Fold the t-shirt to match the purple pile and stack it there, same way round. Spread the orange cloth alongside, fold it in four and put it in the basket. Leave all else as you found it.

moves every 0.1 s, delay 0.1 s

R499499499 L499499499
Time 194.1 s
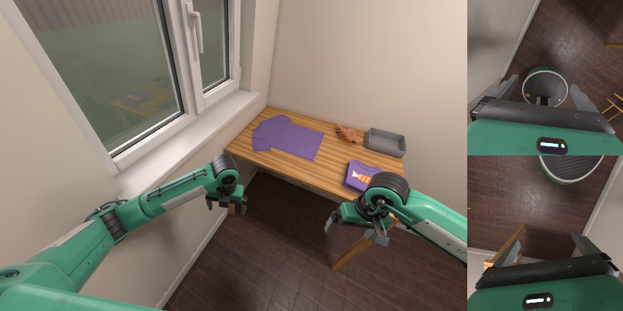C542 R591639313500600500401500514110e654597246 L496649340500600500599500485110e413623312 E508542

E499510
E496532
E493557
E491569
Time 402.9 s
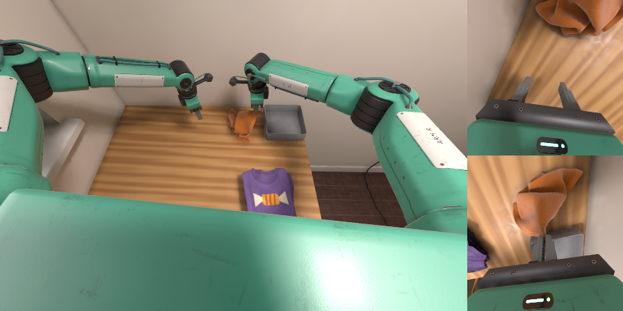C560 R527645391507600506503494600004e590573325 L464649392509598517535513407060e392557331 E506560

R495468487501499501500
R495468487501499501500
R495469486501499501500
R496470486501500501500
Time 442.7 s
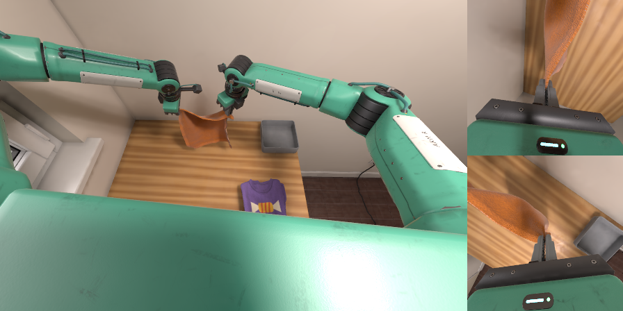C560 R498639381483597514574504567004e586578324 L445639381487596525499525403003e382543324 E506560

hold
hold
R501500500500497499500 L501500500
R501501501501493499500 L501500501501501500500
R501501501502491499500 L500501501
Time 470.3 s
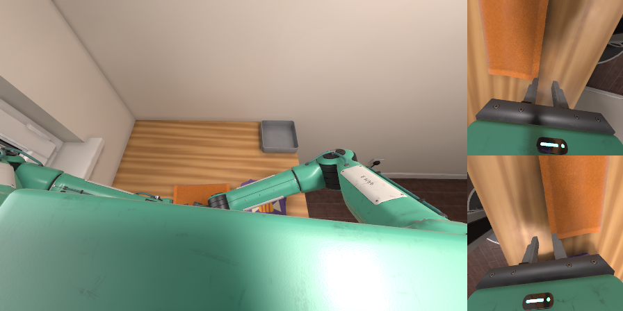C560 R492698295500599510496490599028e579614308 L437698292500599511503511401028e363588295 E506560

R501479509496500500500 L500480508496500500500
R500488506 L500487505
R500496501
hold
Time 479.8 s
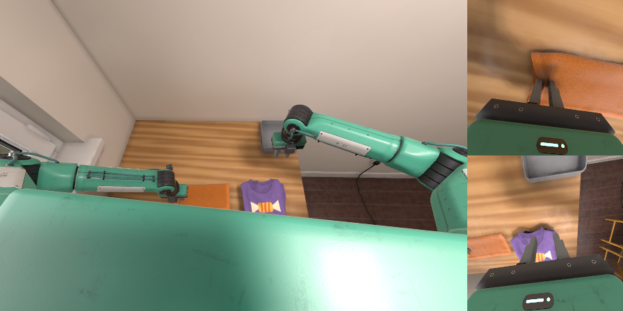C560 R552660343499600500600501503034e630595294 L440710314500600501600500503015e368600294 E506560

L503502499
L503502499500500500495
L504501498500500500495
L505502498
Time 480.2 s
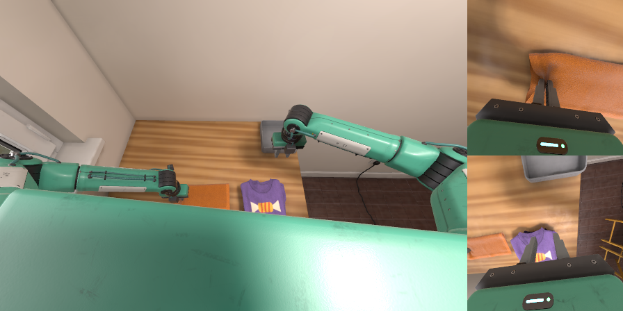C560 R552660343499600500600501503034e630595294 L441710314500600501600500503005e369600294 E506560

L504502499
hold
L501502499500500500490
hold
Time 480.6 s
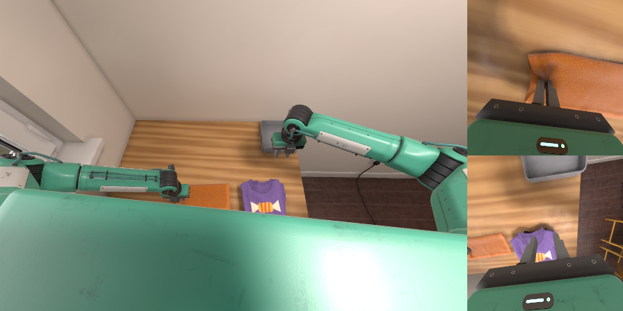C560 R552660343499600500600501503034e630595294 L441710314500600501600500503004e369601294 E506560

L501501499
hold
L501502499
hold
hold
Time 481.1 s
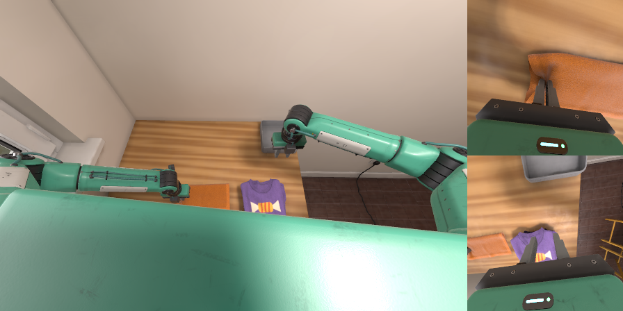C560 R552660343499600500600501503034e630595294 L441710314500600501600500503004e369601294 E506560

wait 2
L501498499
L501496499499500499500
L501495499
L501492499
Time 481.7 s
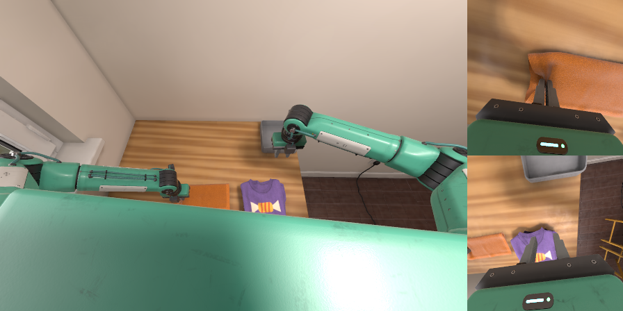C560 R552660343499600500600501503034e630595293 L442709313500600500600500503004e369600294 E506560

L502489499
L503488499
L503488500
L503489500
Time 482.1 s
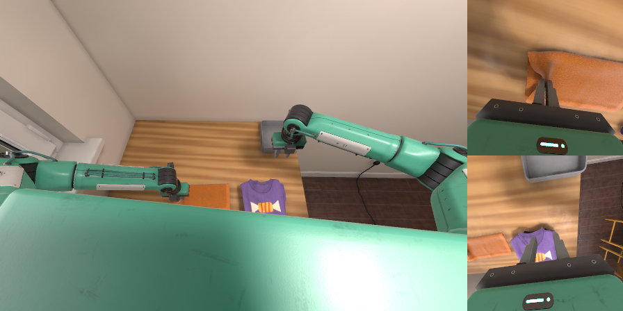C560 R552660343499600500600501503034e630595293 L443704313501600500600499503004e368598294 E506560

L502493499
hold
L501499499
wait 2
L503495499
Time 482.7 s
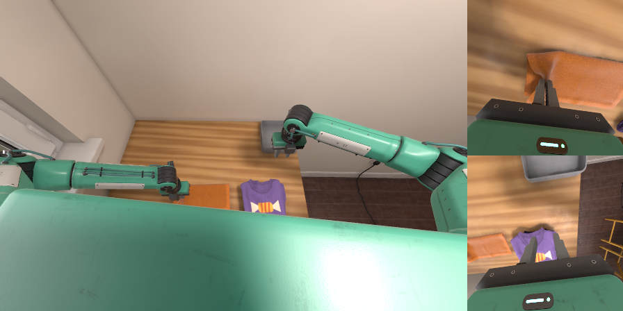C560 R552660343499600500600501503034e630595293 L443703313500600500600500503004e367598294 E506560

L505490500501500501500
L507487500
L508487500
L510486499
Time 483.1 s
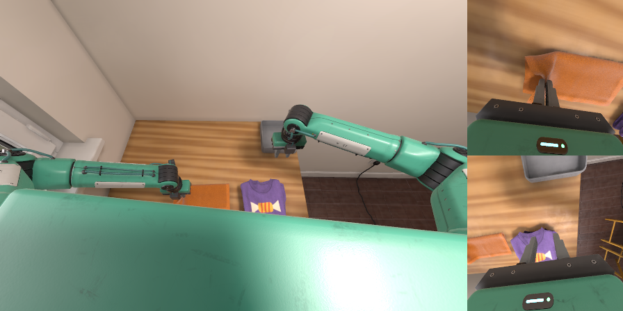C560 R552660343499600500600501503034e630595293 L446698314500600500600500503004e368597295 E506560

L512486499
L514487500
L514489500e507500510
L514490500
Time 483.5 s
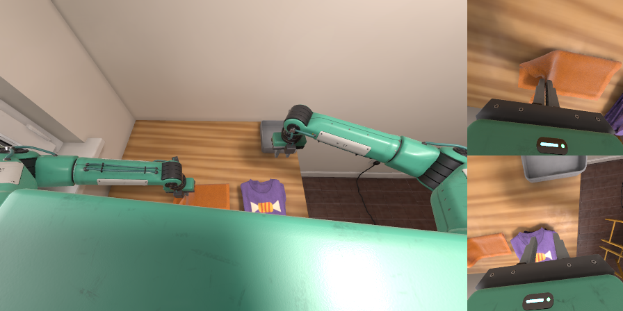C560 R552660343499600500600501503034e630595293 L451693314500600500600500503004e370597297 E506560

L514491500
L509494500
hold
hold
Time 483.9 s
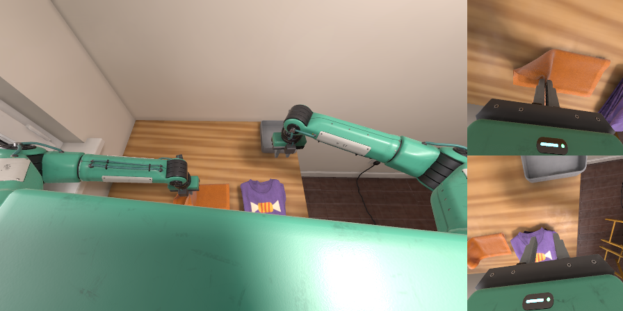C560 R552660343499600500600501503034e630595293 L455690314500600500600500503004e371598299 E506560

hold
hold
hold
hold
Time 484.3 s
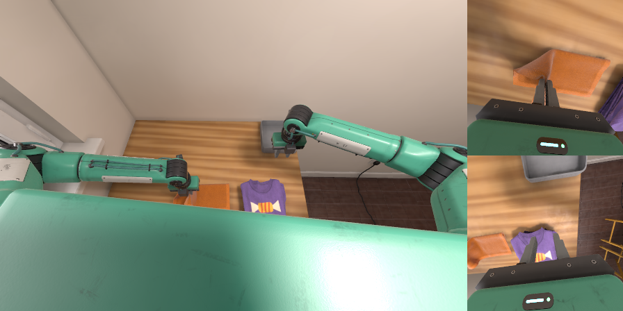C560 R552660343499600500600501503034e630595293 L455690314500600500600500503004e372598299 E506560

L499500499
hold
hold
hold
hold
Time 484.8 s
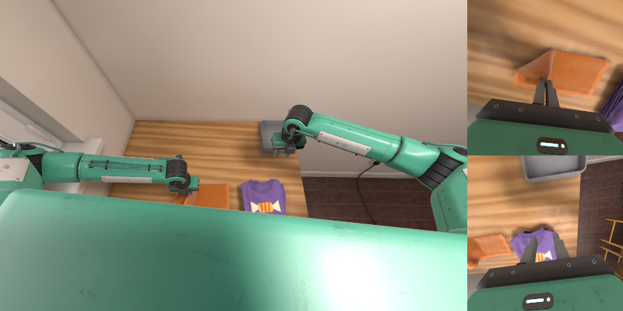C560 R552660343499600500600501503034e630595293 L454691314500600500600500503004e371598299 E506560

L495501498
L490504498
L487508498
L486510498
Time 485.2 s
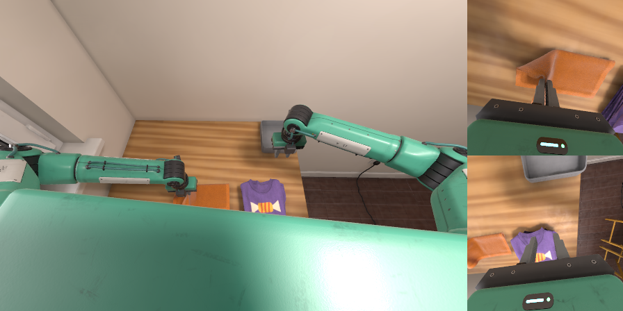C560 R552660343499600500600501503034e630595293 L451693314500600500600500503004e369597297 E506560

L487511498
L488511498
L489512498
L490513498
